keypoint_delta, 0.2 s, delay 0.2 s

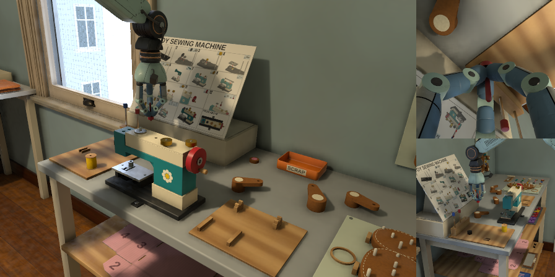R -160 291 936, 0 100 -2, -97 0 26, 0, tips 0 -7 146, 8 4 147, -7 4 146. Base. Camera 435, 2 37 93, 100 -5 0

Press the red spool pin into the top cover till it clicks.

R523468410500499488493499497t500511494i483492489m517493489 B500500500
